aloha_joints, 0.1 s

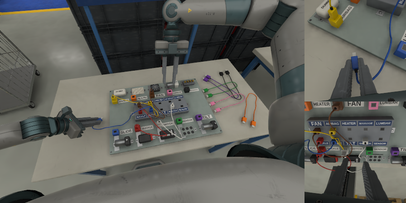R joints 96 37 -99 102 -60 92 73, 491 -163 217, -46 8 -88, -17 -99 0, 33. L joints 63 72 -102 135 -143 36 30, 442 227 32, 37 -48 -79, -79 -61 0, 14. Torso joints 796. Base. Head -11 57. Camera 123 -12 645, 53 -10 -84, -19 -98 0
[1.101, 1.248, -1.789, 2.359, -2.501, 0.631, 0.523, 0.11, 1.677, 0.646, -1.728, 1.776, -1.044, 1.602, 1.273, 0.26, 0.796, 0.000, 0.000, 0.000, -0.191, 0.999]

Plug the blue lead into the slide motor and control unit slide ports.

[1.135, 1.181, -1.741, 2.458, -2.517, 0.936, 0.786, 0.00, 1.678, 0.646, -1.727, 1.775, -1.043, 1.603, 1.273, 0.26, 0.795, 0.000, 0.000, 0.000, -0.190, 0.998]
